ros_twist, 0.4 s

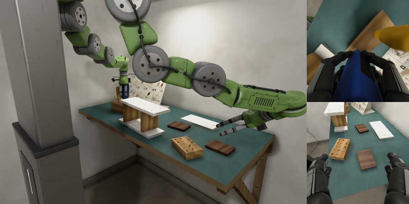R 530 -327 170, 18 78 -60, 97 -23 0, 126, tips 18 -79 144, 18 79 144, -18 79 144, -18 -79 144. L 578 521 137, 0 -3 -100, 75 66 -1, 17, tips 21 15 144, 18 -18 145, -18 -17 146, -18 17 145. Base. Camera -263 -646 503, 67 69 -28, 72 -70 0

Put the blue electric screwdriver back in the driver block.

right_twist: {linear: {x: 0.000, y: 0.000, z: 0.000}, angular: {x: 0.00, y: 0.00, z: 0.00}}
right_gripper: {position: 0.126}
right_thumb: {thumb_x: 0.000, thumb_y: 0.000, thumb_z: 0.000}
right_index: {index_x: 0.000, index_y: 0.000, index_z: 0.000}
right_middle: {middle_x: 0.000, middle_y: 0.000, middle_z: 0.000}
right_ring: {ring_x: 0.000, ring_y: 0.000, ring_z: 0.000}
left_twist: {linear: {x: -0.001, y: -0.001, z: -0.003}, angular: {x: 0.00, y: 0.00, z: 0.00}}
left_gripper: {position: 0.020}
left_thumb: {thumb_x: 0.006, thumb_y: 0.085, thumb_z: 0.048}
left_index: {index_x: 0.003, index_y: -0.122, index_z: 0.080}
left_middle: {middle_x: 0.003, middle_y: -0.122, middle_z: 0.088}
left_ring: {ring_x: 0.003, ring_y: 0.122, ring_z: 0.083}
cmd_vel: {linear: {x: 0.000, y: 0.000}, angular: {z: 0.000}}
